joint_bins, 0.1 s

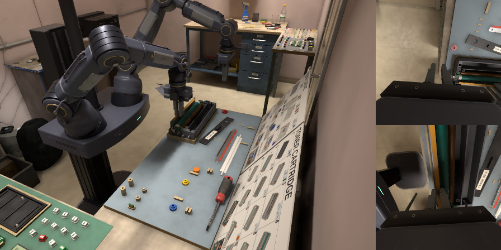R joints -16 54 39 96 -51 68 -12, 389 71 93, 1 -4 -100, 100 0 1, 10. L joints 15 27 7 82 -24 70 -1, 502 346 166, 0 -1 -100, 1 -100 1, 14. Torso joints 517. Base. Camera 818 -738 636, -36 75 -55, 91 42 -2

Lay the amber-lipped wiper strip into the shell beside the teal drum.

129 128 128 129 128 127 128 0 128 128 128 128 128 128 128 34 128 128 128 128
